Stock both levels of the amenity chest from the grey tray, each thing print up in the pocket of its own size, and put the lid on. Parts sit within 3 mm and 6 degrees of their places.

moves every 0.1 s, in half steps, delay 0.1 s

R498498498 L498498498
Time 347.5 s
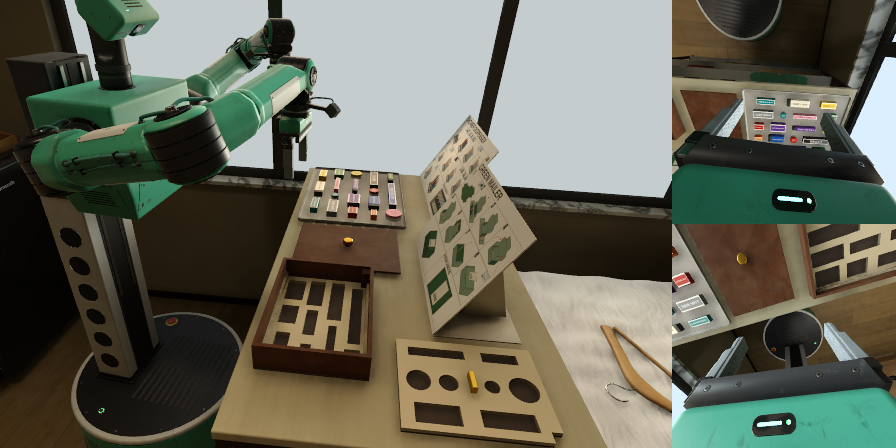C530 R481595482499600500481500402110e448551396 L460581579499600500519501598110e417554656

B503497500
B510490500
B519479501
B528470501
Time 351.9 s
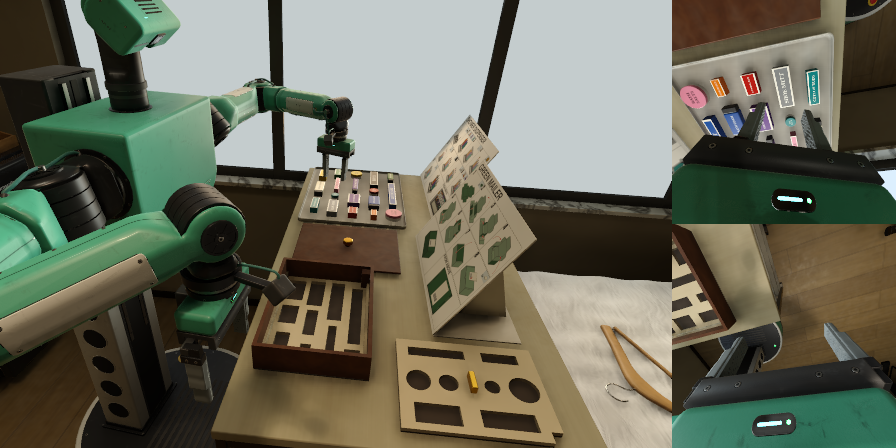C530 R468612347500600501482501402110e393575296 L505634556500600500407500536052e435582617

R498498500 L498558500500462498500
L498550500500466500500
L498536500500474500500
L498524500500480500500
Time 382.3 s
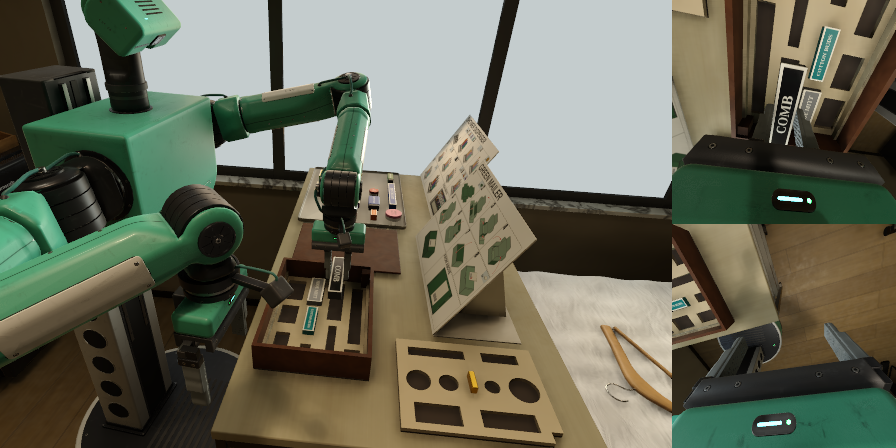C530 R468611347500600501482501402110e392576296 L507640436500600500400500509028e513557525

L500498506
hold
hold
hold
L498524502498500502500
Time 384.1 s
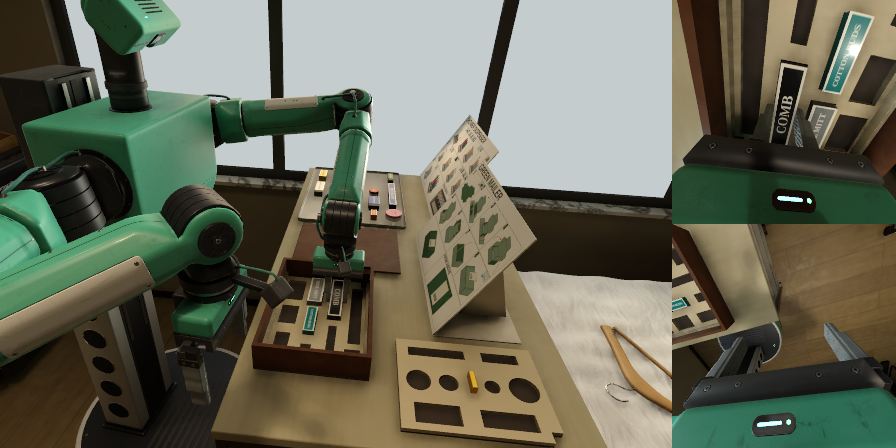C530 R468611347500600501482501402110e392575296 L508658437499600499400499509028e514567524

hold
hold
hold
hold
L498472502
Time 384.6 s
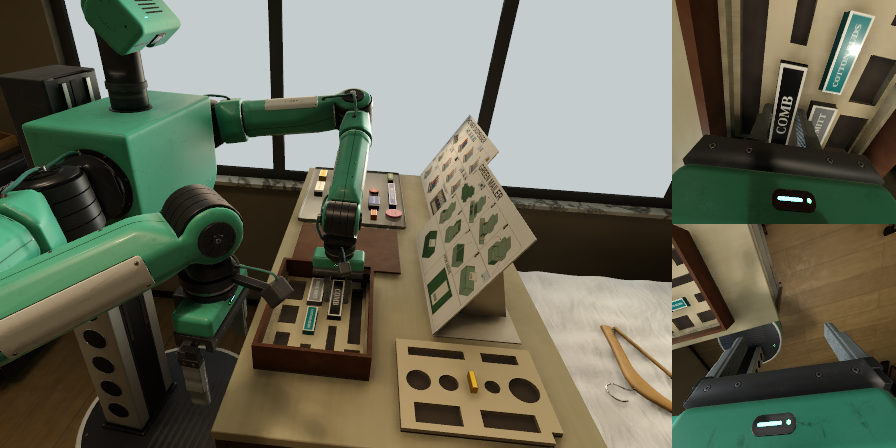C530 R468611347500600501482501402110e392575296 L508658437499600499400499509033e514567524

L498446504
L498422514
L497418530
L497436562
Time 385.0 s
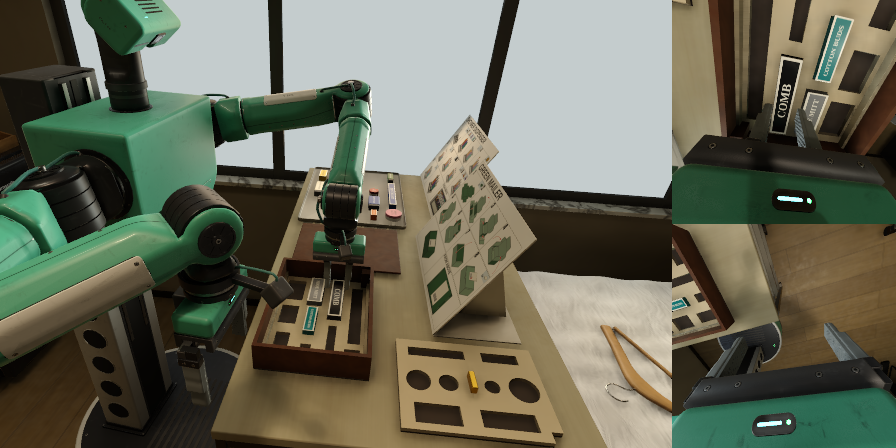C530 R468611347500600501482501402110e392575296 L508646438499600499400499509033e514562526

L498466594e480478590
L499486610e474488603
L499494612e468496605
L497500610e464504601
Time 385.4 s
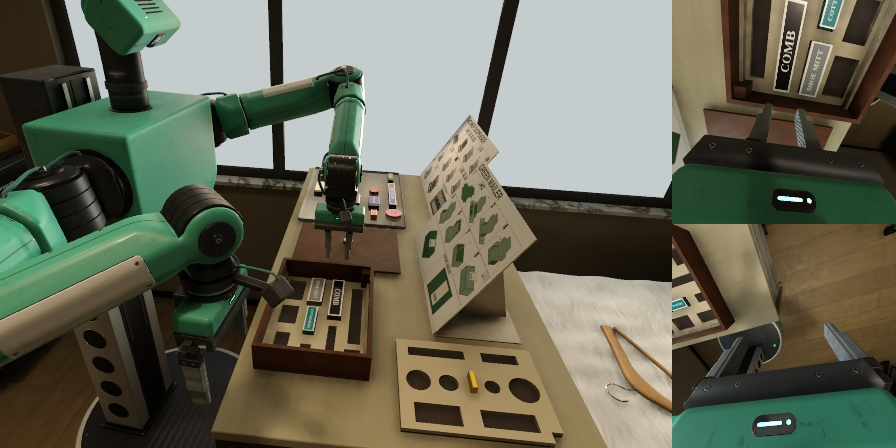C530 R468611347500600501482501402110e392576296 L508639461499600499400499509033e507556551

L497502608e458506603
L499502610
L499502610
L499504610
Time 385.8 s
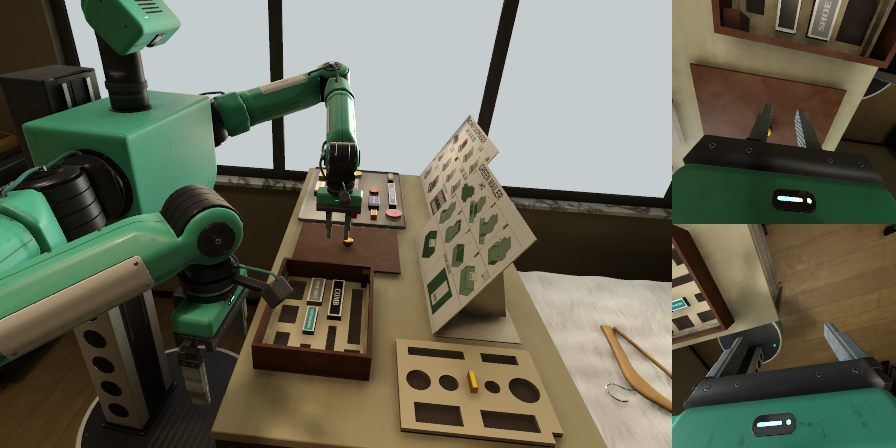C530 R468611347500600501482501402110e392575296 L508640484499600499400499509033e496558574

L499504610e430516594
L499502610e422518592
L497502608e418522584
L499502608502498500500e414526580
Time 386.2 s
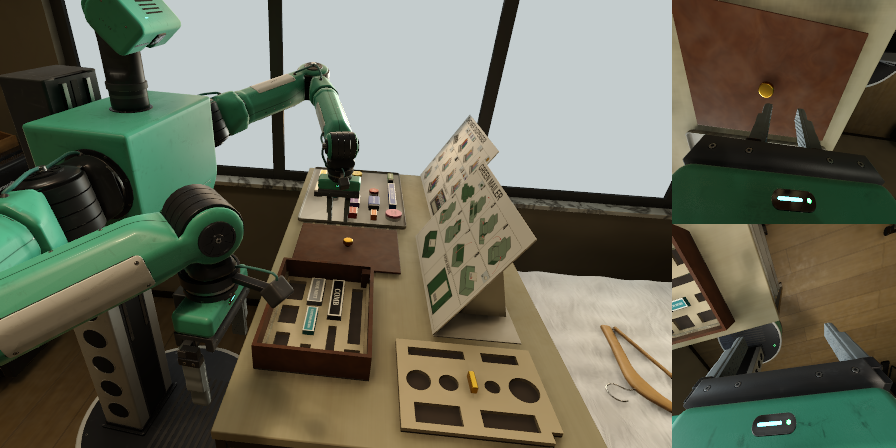C530 R468611347500600501482501402110e392576296 L508640507499600499400499509033e479563594

L499502608e410532574
L499502608e408534566
L499504610e405538558
L499502608e407538548
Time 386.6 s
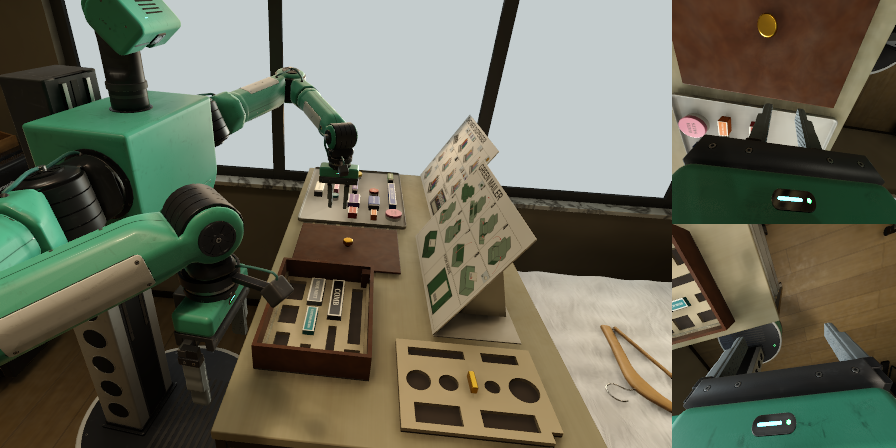C530 R468611347500600501482501402110e392575296 L508641528499600499400499508033e464568606

L499502608e409538540
L499502608
L499502608
L499502606
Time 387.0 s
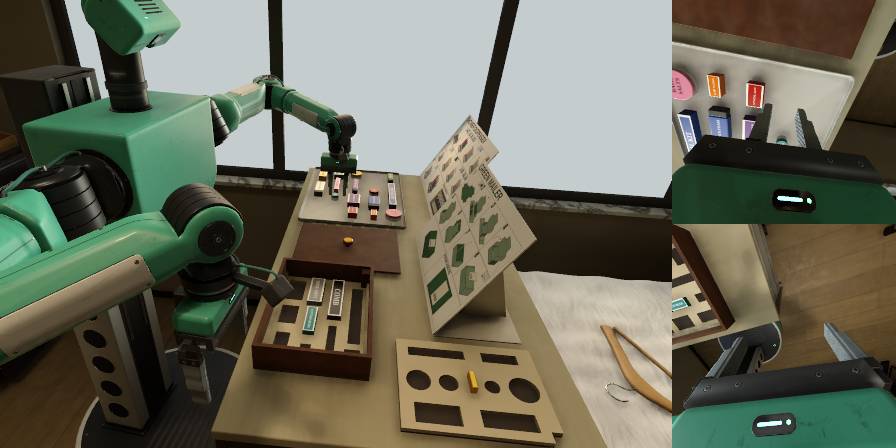C530 R468611347500600501482501402110e392575296 L508642554499600499400499508033e439579616

L499502606
L499502608
L499502608e444530505
L499506608e452526503
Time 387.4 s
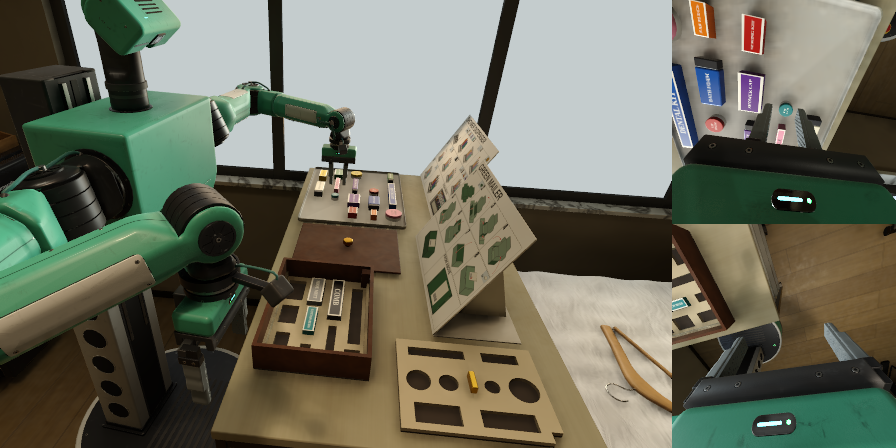C530 R468611347500600501482500402110e393576296 L508643577499600499400499508033e425586619

L500508604500498498500e460522501
L500510594e468512501
L500512578e478508501
L499514554e490504500
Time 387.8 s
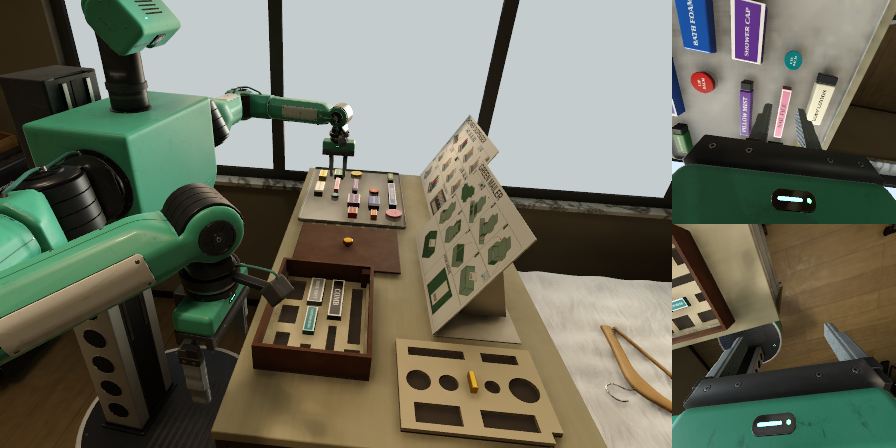C530 R468611347500600500482500402110e393576296 L508645596500600499400500507033e418589619

L499514532502500500500e494502500
L498508514e500500500
Le500498500
hold
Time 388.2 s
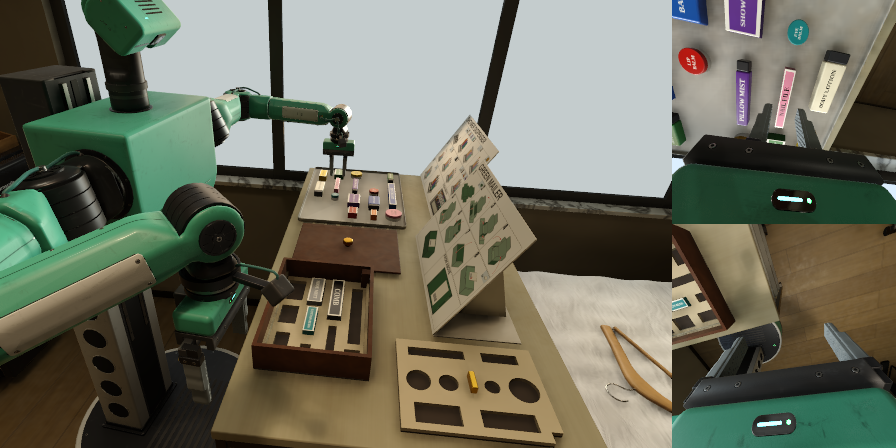C530 R468611347500600500482500402110e393576296 L508647602500600500400500507033e416590619

hold
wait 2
L498498498
L498498496
hold
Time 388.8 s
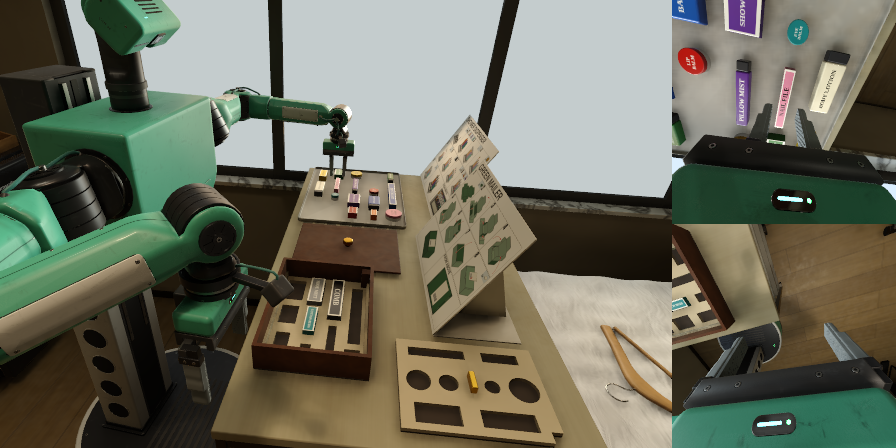C530 R468611347500600500482500402110e393575296 L508647602500600500400500507033e416590619

hold
hold
L498512500
L498524502
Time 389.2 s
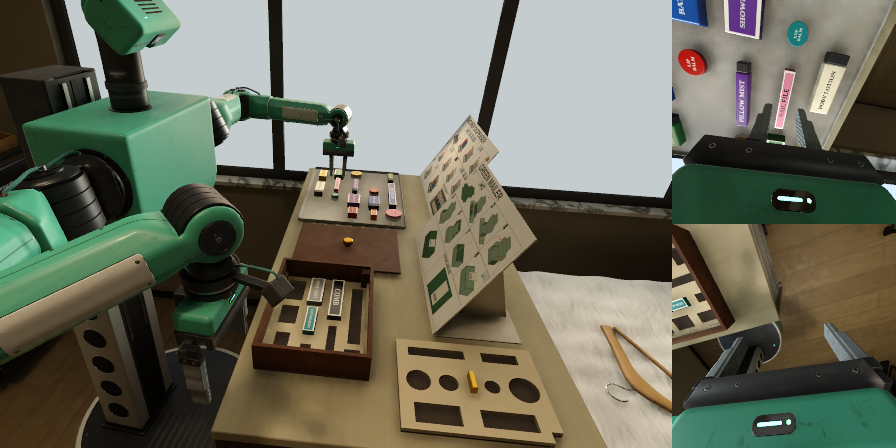C530 R468611347500600500482500402110e393575296 L508648602500600500400500507033e416590619

L498530502
L500528500500502500500
L498528498
L498526498e506500500
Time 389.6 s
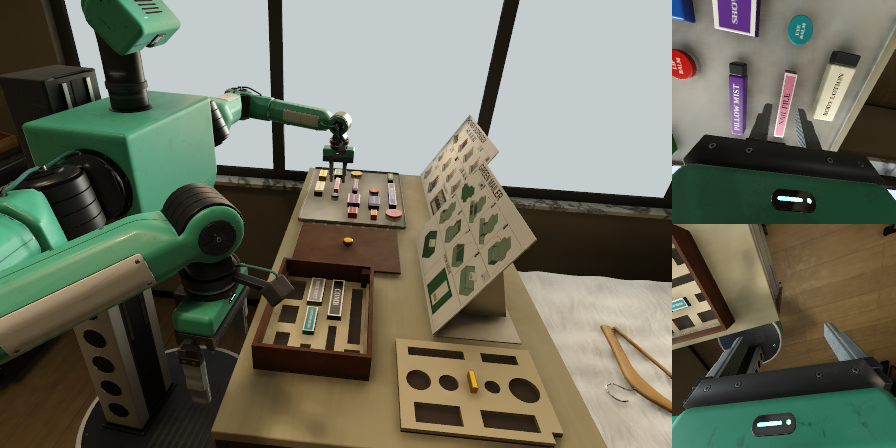C530 R468611347500600500482500402110e393575296 L508655602500600500400500508033e417589619

L498516500e502502500
Le500502500
hold
L498498498500500500477
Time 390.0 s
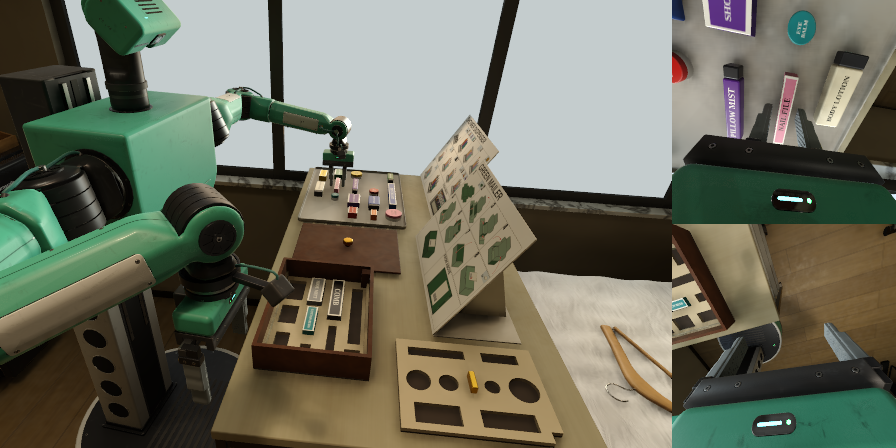C530 R468611347500600500482500402110e393576296 L508657602500600500400500508033e417589619

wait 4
L498498500500500500495
hold
L498498500500500500504
hold
L498494500
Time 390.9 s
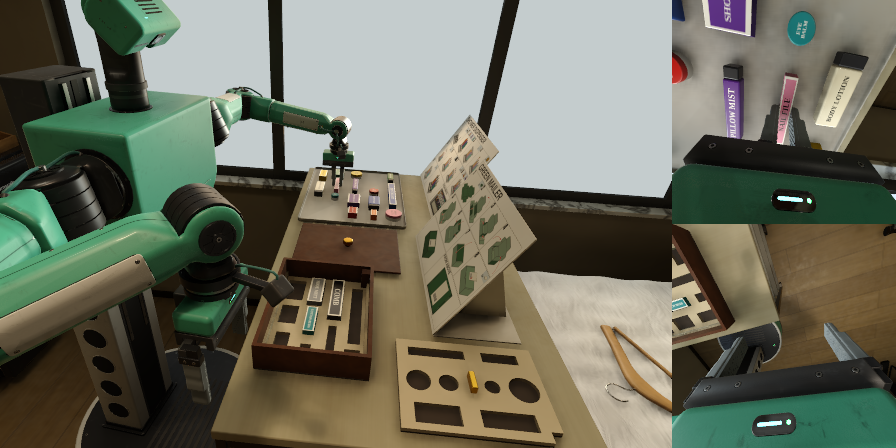C530 R468611347500600500482500402110e393576296 L508657602500600500400500508015e418589619

L498474500
L498450494
L497434466
L496432434e514498500
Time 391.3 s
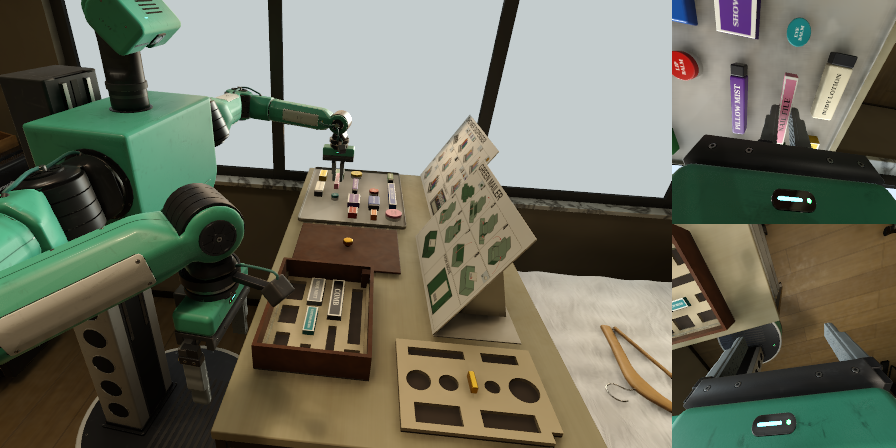C530 R468611347500600500482500402110e393576296 L508649599500600500400500508015e417589619

L498446408e528494499
L498468396e538486499
L497484390e546476499
L495490390e552474497
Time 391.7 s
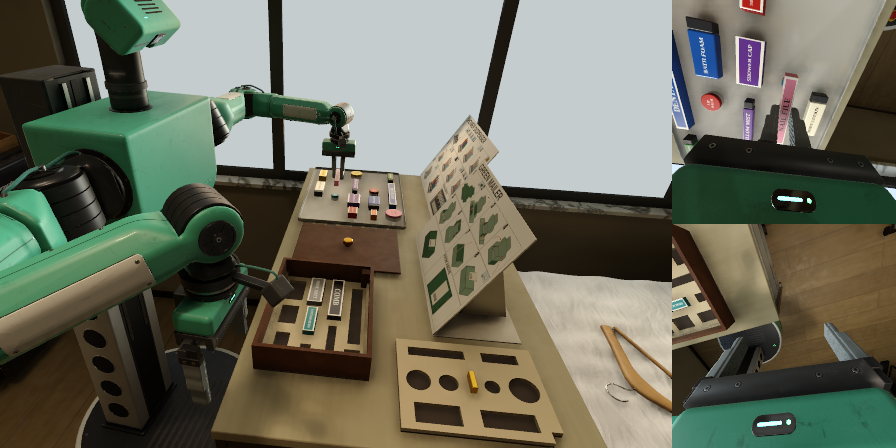C530 R468611347500600500482500402110e393575296 L508641581500600500400500508015e422588619

L495492388
L495494388
L495496388
L497496388
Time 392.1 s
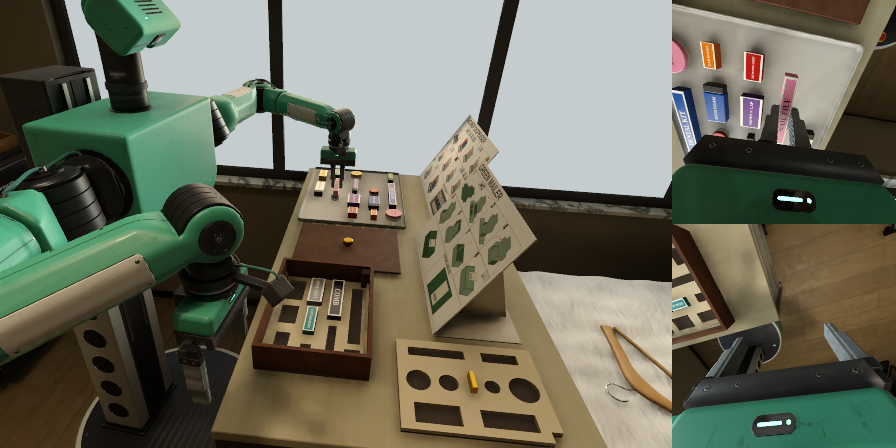C530 R468611347500600500482500402110e393576296 L507640557500600500400499508015e434582617

L497494388e591452470
L497494388500500498500
L497494390
L495496388
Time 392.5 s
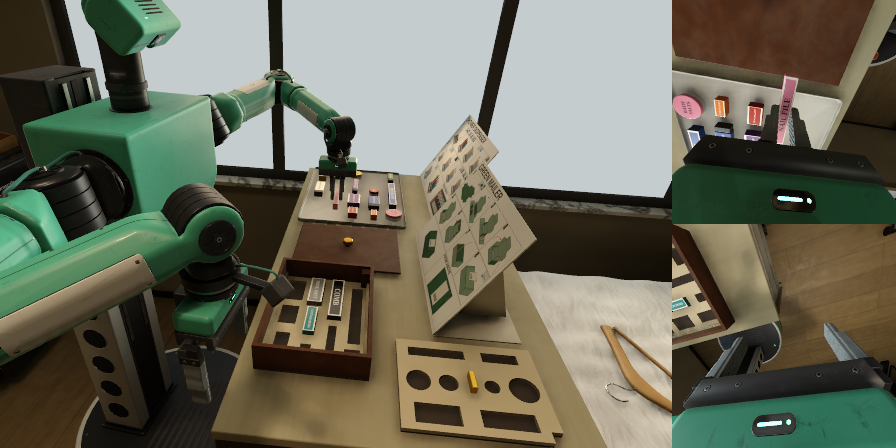C530 R468611347500600500482500402110e393576296 L507639530500600501400500508015e459570609

L497494388
L497494390e600460424
L497494390e596462416
L497494390e590468410
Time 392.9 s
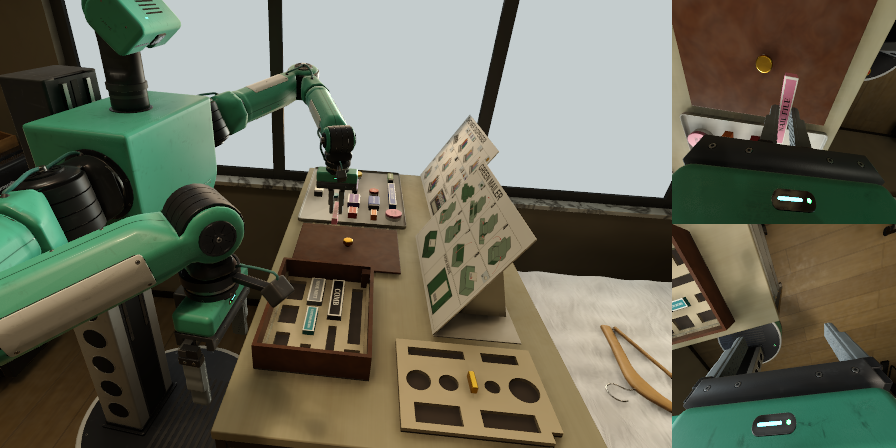C530 R468611347500600500482500402110e393576296 L507639509500600501400500508015e476563597

L497494390e584474406
L497494390e578478398
L497494390e571484392
L497496390e563488390
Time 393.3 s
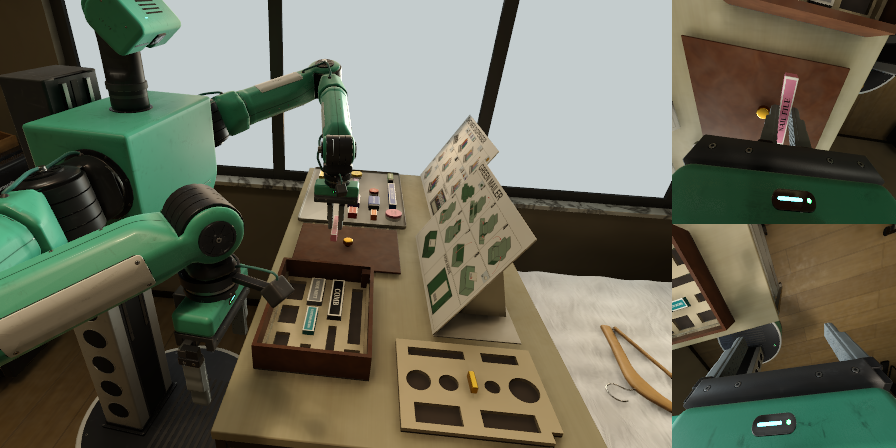C530 R468611347500600500482500402110e392575296 L506638482500600501400500508015e498556571

L497494390e553490391
L497494390e545490389
L497496390
L497496392
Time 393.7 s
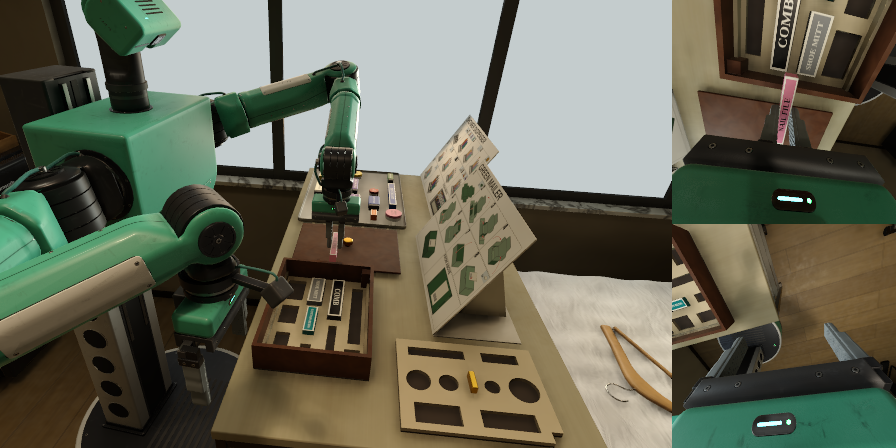C530 R468611347500600501482500402110e392576296 L506637458499600500400499508015e508554547

L497494392
L497494392
L497496390500502498500e511502388
L497496390e505504390
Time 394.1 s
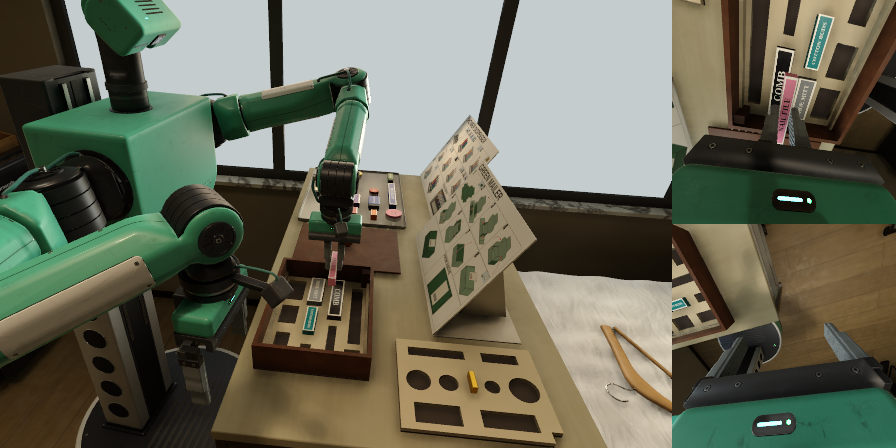C530 R468611347500600500482500402110e392576296 L505637434499600501400499509015e512555523

L497496390498500498500e499510392
L497500394e494514396
L498504406
L498506420
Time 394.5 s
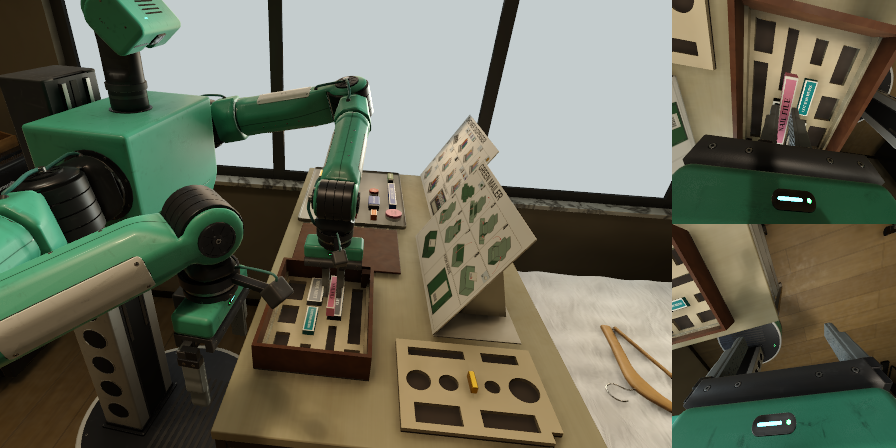C530 R468612347500600501482501402110e393576296 L505637411500600501400500509015e511557501

L499510446
L497514470
L498510488
L500502498
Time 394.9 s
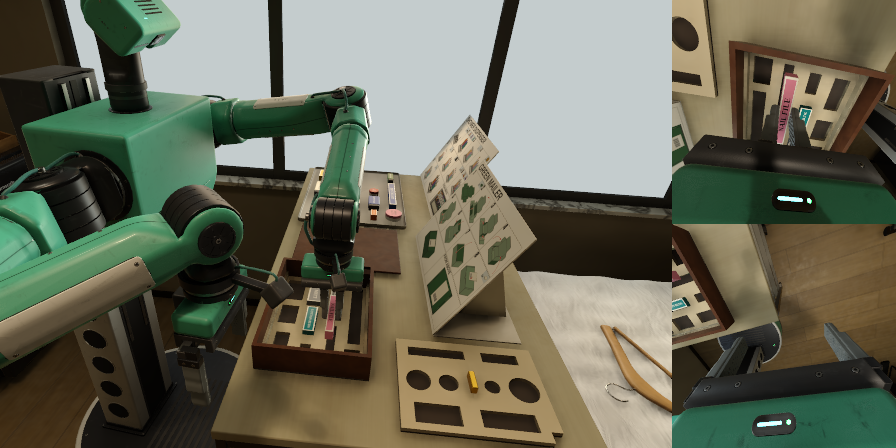C530 R468611347500600501482501402110e393576296 L504639402500600500400500509015e510560493

hold
hold
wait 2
L498498504
L498498506
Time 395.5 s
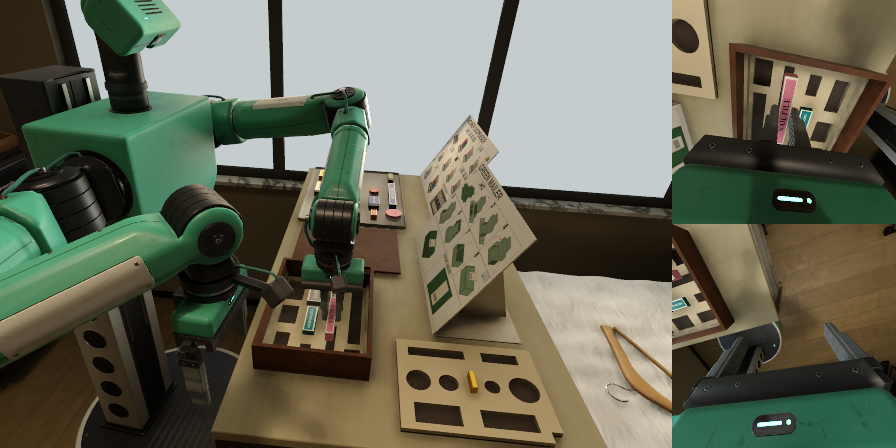C530 R468611347500600501482501402110e393576296 L505640402500600500400500509015e510560493

hold
hold
hold
L498524502500500502500
L498550502498500502500
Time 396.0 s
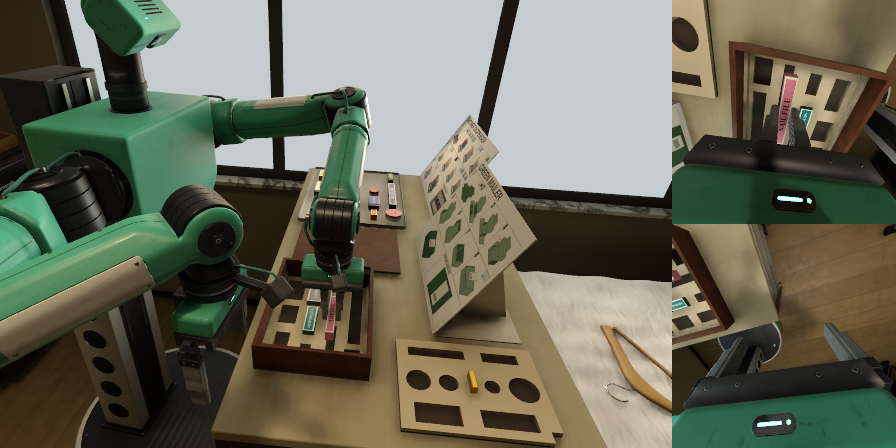C530 R468611347500600501482501402110e393576296 L505640402500600500400500509015e510561493

L498564502
L500560502
L498546502
L498530504
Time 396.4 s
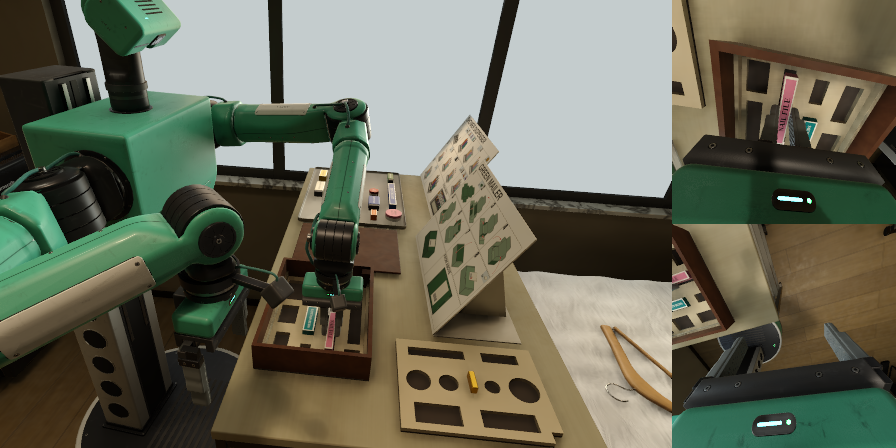C530 R468611347500600501482501402110e393576296 L505653402499600499400499508015e511569491

L498520502
L498512502
L498506502
hold
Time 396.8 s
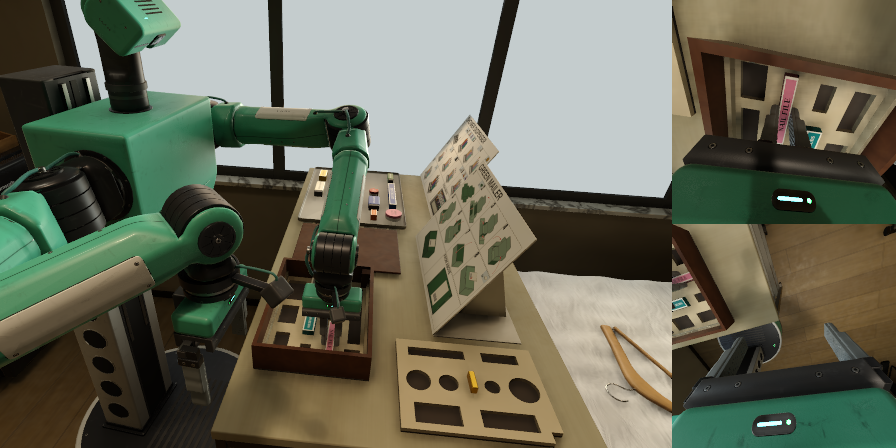C530 R468611347500600501482501402110e393576296 L505657402499600499400499508015e511571491

hold
hold
L498498502500500500510
L498498502500500500505
hold
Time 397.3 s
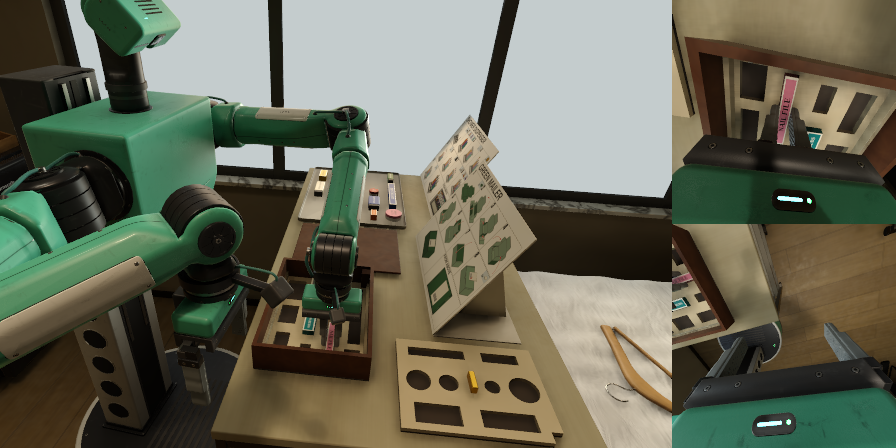C530 R468611347500600501482501402110e393576296 L505658402499600499400499508025e511571491

hold
hold
hold
L498472502
L500446504
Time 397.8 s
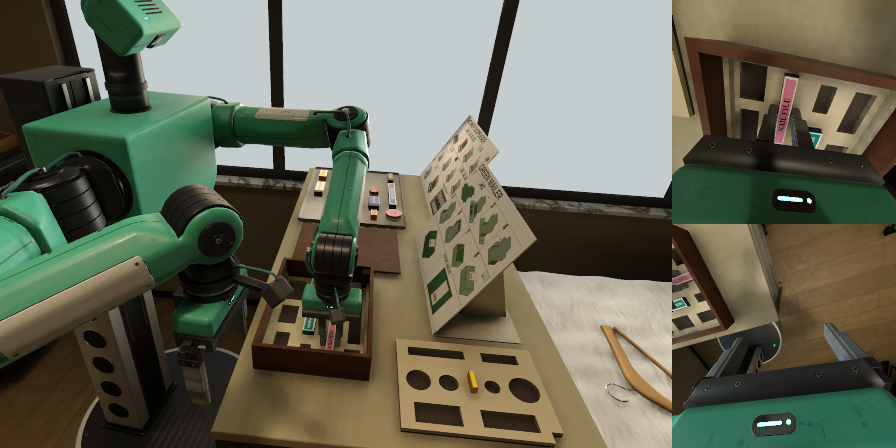C530 R468611347500600501482501402110e393576296 L504657402499600499400499508020e511570491

L502424516
L507418534
L516436566e508458564
L524468593e510472586
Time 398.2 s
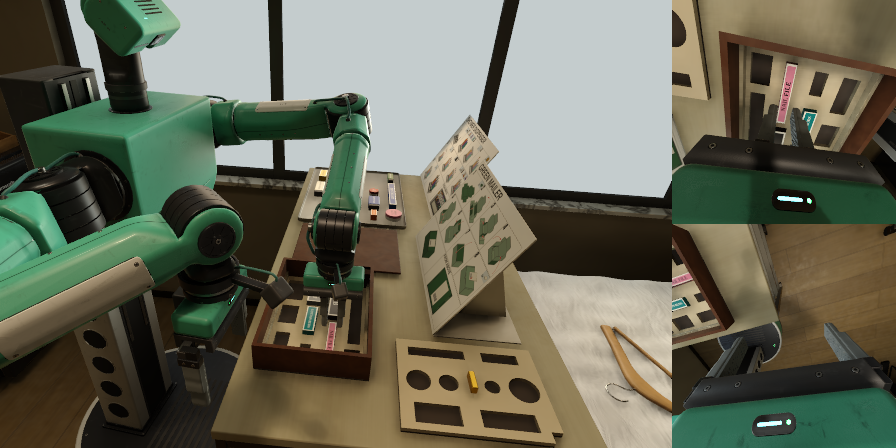C530 R468611347500600501482501402110e393576296 L505644405499600499400499508020e511563496

L529488607e510488598
L529494607500500502522e506494598
L529498607
L529500605
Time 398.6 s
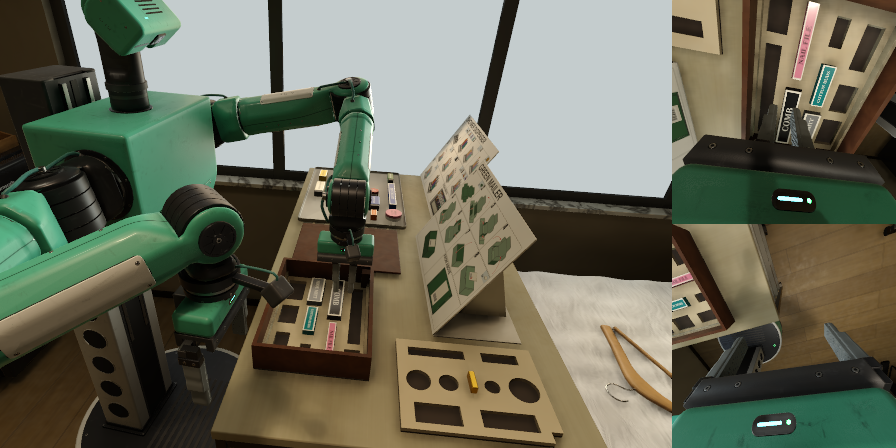C530 R468611347500600501482501402110e392575296 L512639429499600499400499509034e513558523

L529500605
L529500607
L529500607e480502590
L529500605e474498591
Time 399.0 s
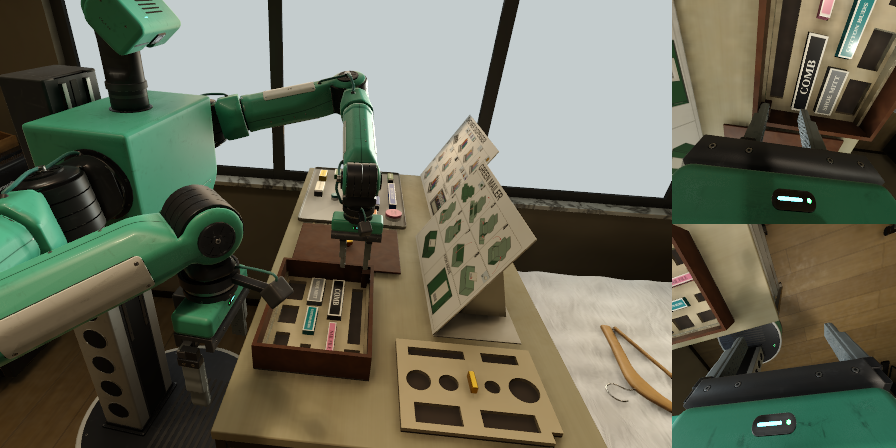C530 R468611347500600501482501402110e392575296 L519640452499600499400499509042e510558544

L527500605
L527502605
L529502607
L529500605
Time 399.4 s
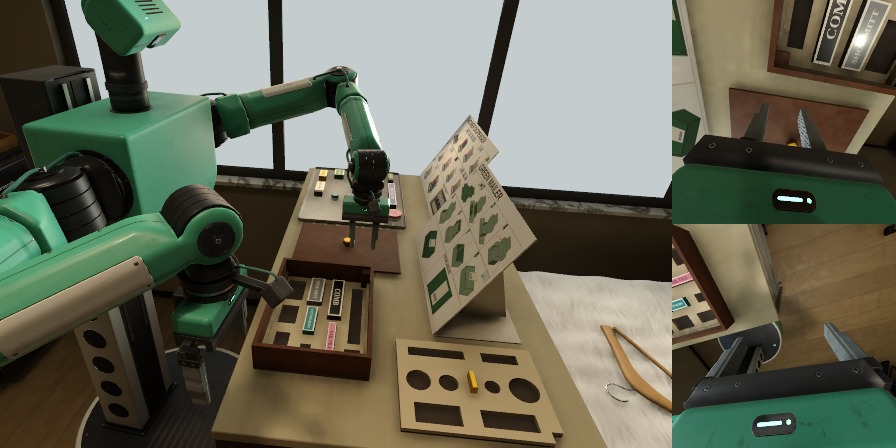C530 R468611347500600501482501402110e392576296 L525640474499600499400499509042e502560564

L529500605e458504573
L529500605
L529500605
L529502605
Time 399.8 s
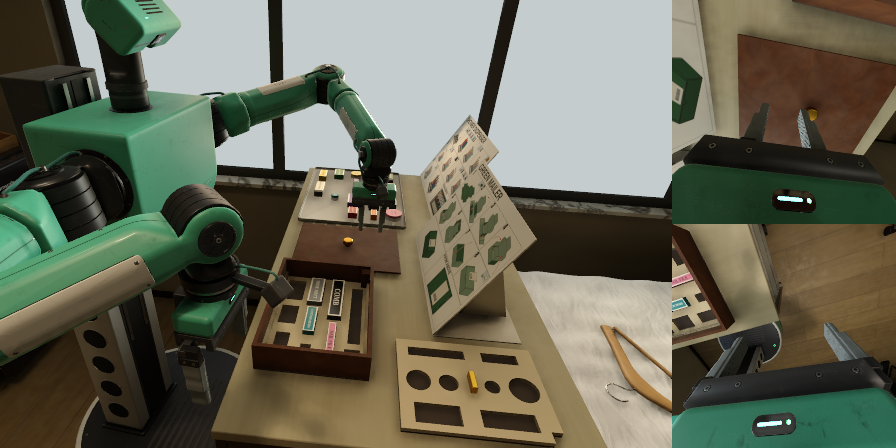C530 R468611347500600501482501402110e392575296 L531640494499600499400499509042e495561577

L529502605502498498500
L529502605e455510549
L529500605e455508545
L529500605e459512539
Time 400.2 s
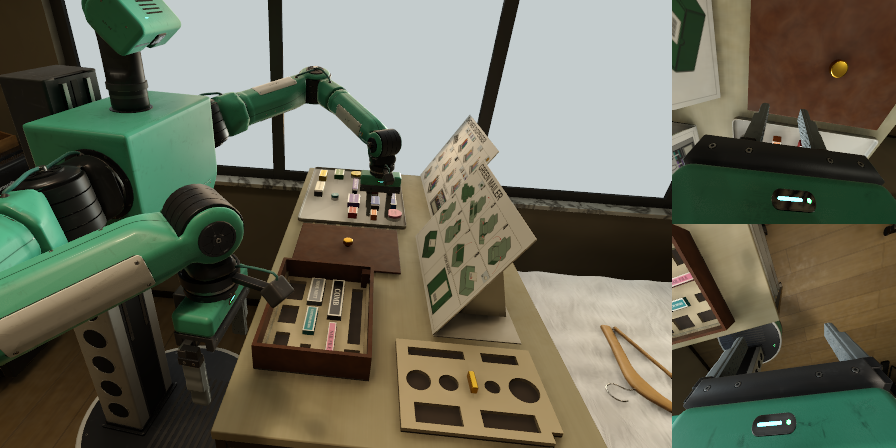C530 R468611347500600501482501402110e392575296 L539641519500600499400500508042e481565593

L528502603e461512535
L528502603
L529500605
L529498605
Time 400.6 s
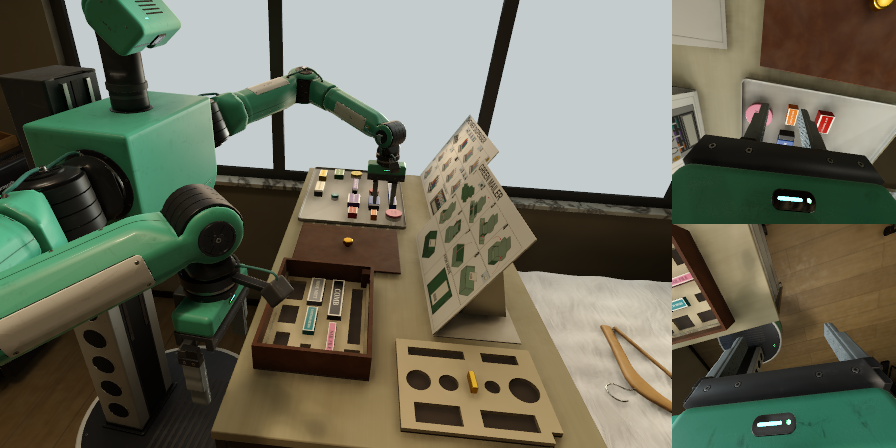C530 R468611347500600501482500402110e392576296 L545642542500600499400500508042e473568600

L529500605
L526502603
L528504603e492504506
L528504601e498500502
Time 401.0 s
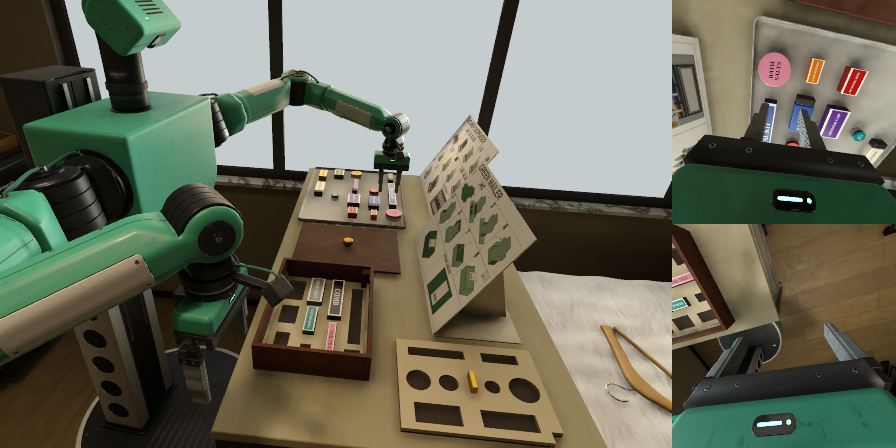C530 R468611347500600500482500402110e392576296 L552642564500600499400500508042e468570604

L526506591
L520512578
L513514552
L507514530
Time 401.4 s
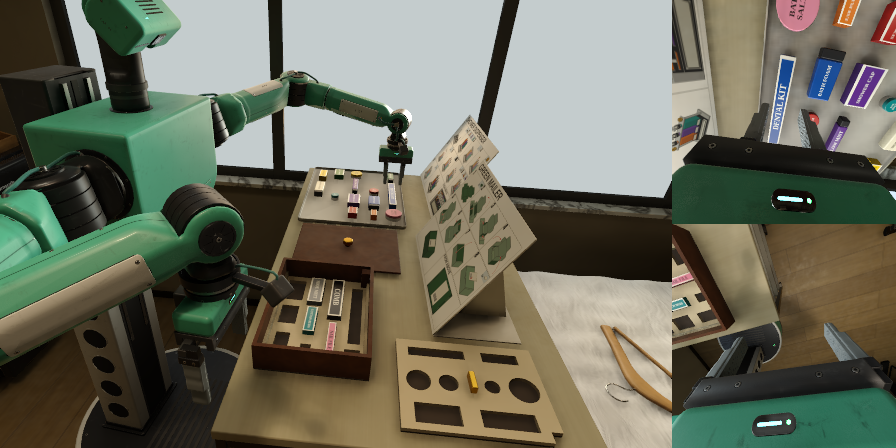C530 R468611347500600500482500402110e392576296 L557645583500600499400500508042e468571604

L502508514
hold
hold
L498498498
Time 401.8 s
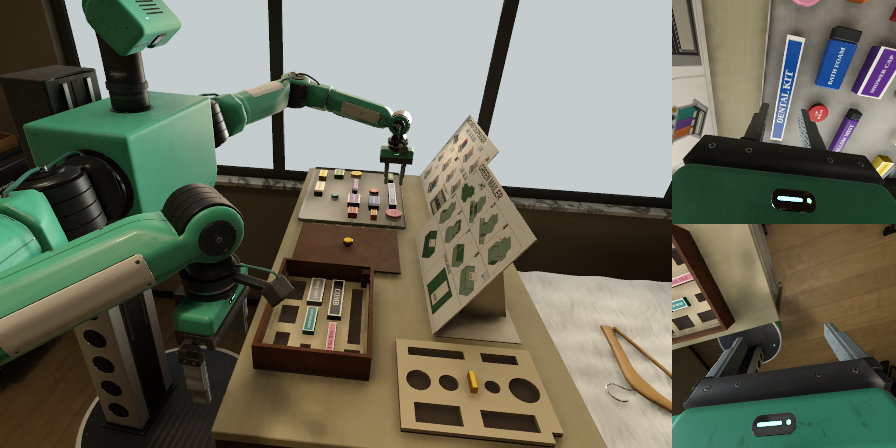C530 R468611347500600500482500402110e392576296 L558647585500600500400500508042e468572604

hold
hold
L498498498
L498498496
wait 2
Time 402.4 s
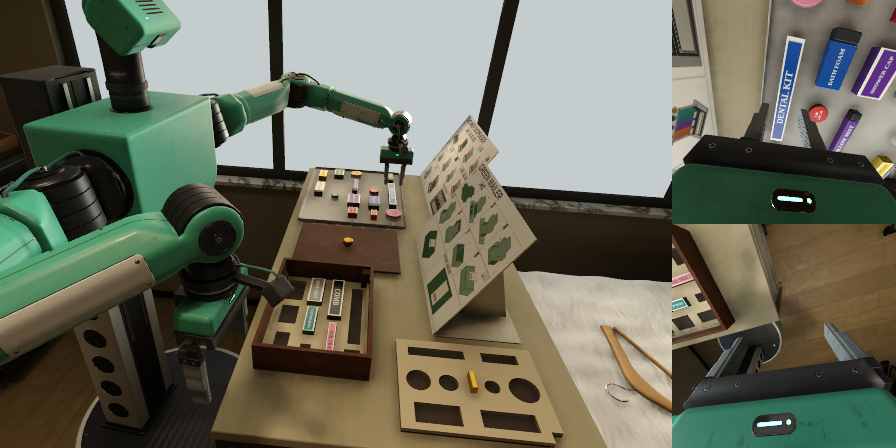C530 R468611347500600500482500402110e392576296 L558647585500600500400500508042e468572604

hold
L498498514
L501498528
L501500540
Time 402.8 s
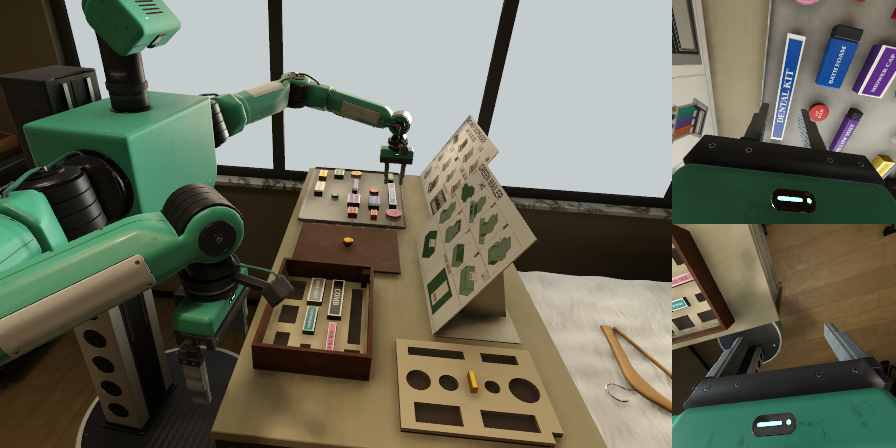C530 R468611347500600500482500402110e392576296 L558647588500600500400500508042e468572604

L501500542
L501500534500500502500
L499498522
L498498510
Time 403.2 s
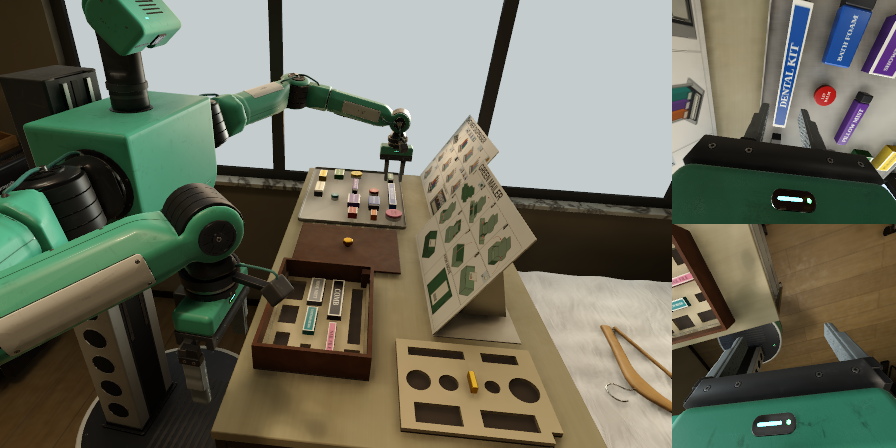C530 R468611347500600500482500402110e392576296 L559647595499600500400499508042e468573604

hold
hold
hold
L498496484
L497496470
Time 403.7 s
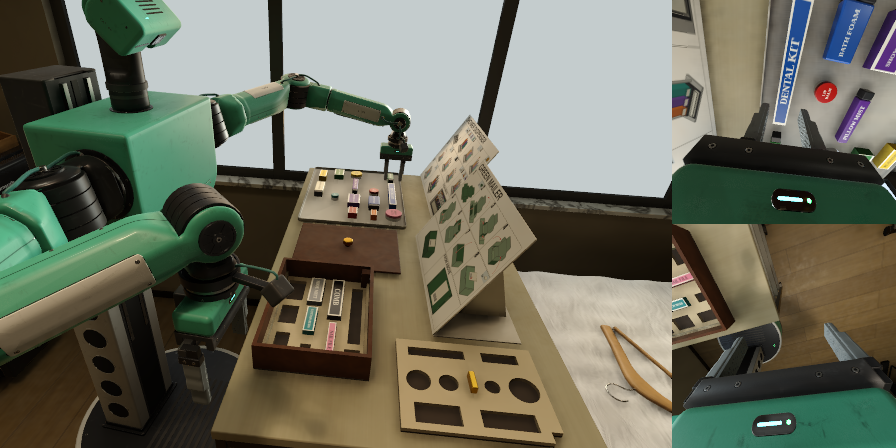C530 R468611347500600500482500402110e392576296 L559647595499600500400499508042e468573604

L495496458
L495498456
L495498464e504494496
L495498476e504492496
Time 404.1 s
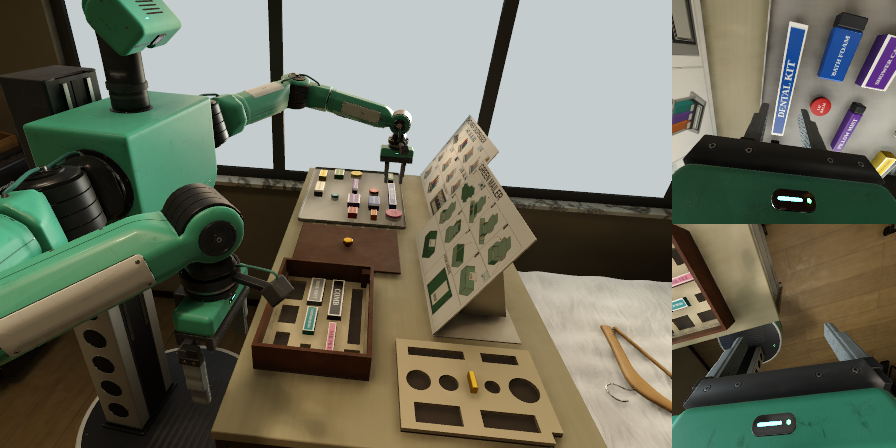C530 R468611347500600500482500402110e392576296 L558647587499600500400499508042e468572604

L498498488
L498498496
hold
hold
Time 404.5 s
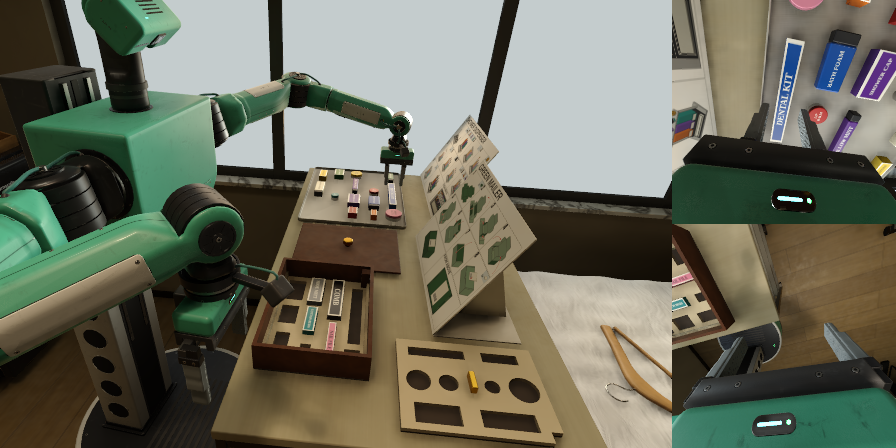C530 R468611347500600500482500402110e392576296 L558647585499600500400499508042e469572603

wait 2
L500498518
L501498536
L501498548
L501498550
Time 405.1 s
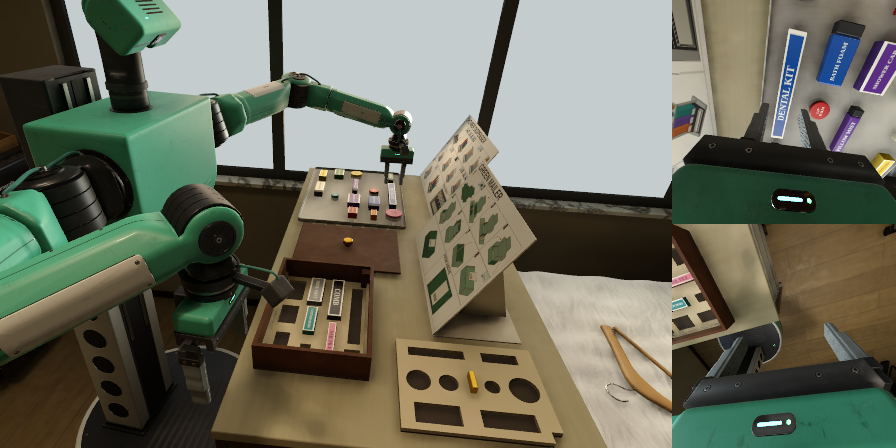C530 R468611347500600500482500402110e392576296 L558647590499600500400499508042e468572604

L501498540
L501498528
L498498514
hold
